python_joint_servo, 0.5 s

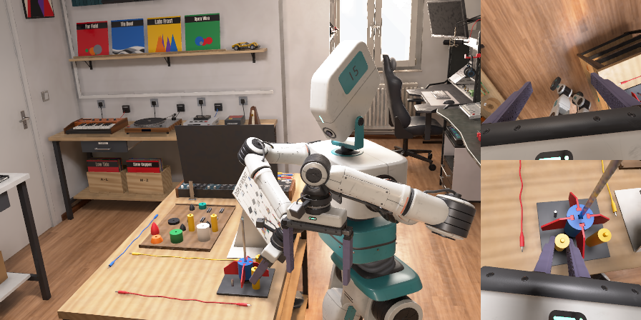R joints 107 -12 -117 98 -92 86 152, 401 1 50, 38 -38 -85, -70 -71 1, 24. L joints 149 71 -122 105 -67 109 -103, 365 393 283, 0 0 -100, 70 -71 0, 128. Torso joints 380. Base. Camera 780 1282 890, -25 -92 -31, -96 29 -7
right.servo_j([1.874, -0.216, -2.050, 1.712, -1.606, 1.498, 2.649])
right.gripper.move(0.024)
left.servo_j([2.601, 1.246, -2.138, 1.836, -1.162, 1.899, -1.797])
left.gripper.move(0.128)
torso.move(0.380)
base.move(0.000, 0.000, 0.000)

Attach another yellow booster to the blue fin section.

right.servo_j([1.870, -0.220, -2.055, 1.712, -1.610, 1.495, 2.654])
right.gripper.move(0.034)
